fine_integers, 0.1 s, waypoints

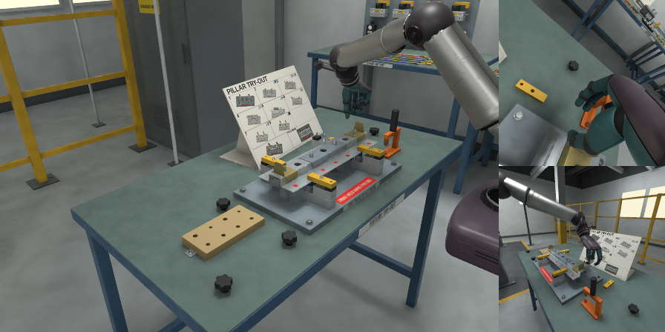R 623 -230 141, -1 0 -100, 3 -100 0, 38, tips 15 21 124, 24 73 125, 6 73 125, -10 40 66, -22 39 59. Base. Camera -56 916 591, 65 -62 -45, -70 -71 -4
62308,-23003,14122,-31373,-436,139,3770,1502,2053,12396,2380,7307,12518,638,7338,12535,-980,4049,6576,-2158,3918,5949,0,0,0

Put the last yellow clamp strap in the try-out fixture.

67680,-27224,10423,-31362,-54,-18,3797,1490,2096,12409,2379,7338,12519,635,7366,12531,-983,4004,6602,-2096,3966,5808,0,-6,-1
